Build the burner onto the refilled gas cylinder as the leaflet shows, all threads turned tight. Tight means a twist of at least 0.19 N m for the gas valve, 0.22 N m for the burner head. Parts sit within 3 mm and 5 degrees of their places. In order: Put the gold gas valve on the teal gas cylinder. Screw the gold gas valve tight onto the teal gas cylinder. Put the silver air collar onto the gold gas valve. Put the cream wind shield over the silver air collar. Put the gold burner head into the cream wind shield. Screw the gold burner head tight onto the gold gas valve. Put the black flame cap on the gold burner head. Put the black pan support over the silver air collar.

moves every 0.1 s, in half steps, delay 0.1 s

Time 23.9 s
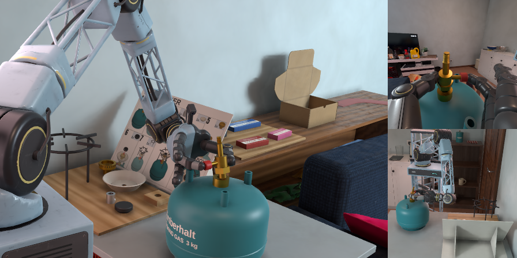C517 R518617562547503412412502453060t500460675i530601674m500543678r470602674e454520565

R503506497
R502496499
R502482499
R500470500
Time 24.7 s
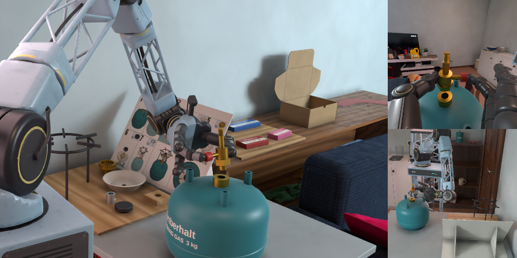C517 R518612562547504412412501453060t500460675i530601674m500543678r470602674e454515563

hold
R500504497508500509500
R503510495515500519500
R503514495514500517500
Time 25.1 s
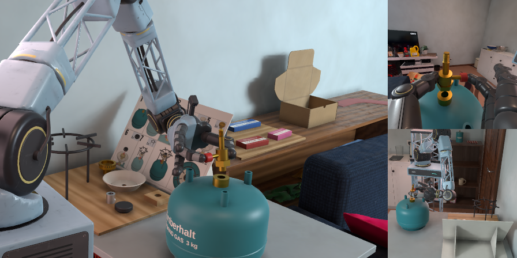C517 R518613562547509412412498453060t500460675i530601674m500543678r470602674e454514562

R503518497508500509500
R500518500
R500512500
R500508497503500500500
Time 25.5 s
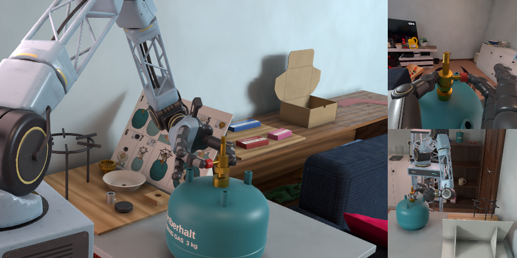C517 R519616561546516413412495452060t500460675i530601674m500543678r470602674e457512560

R500508500
R502512499
R502516499
R502516499
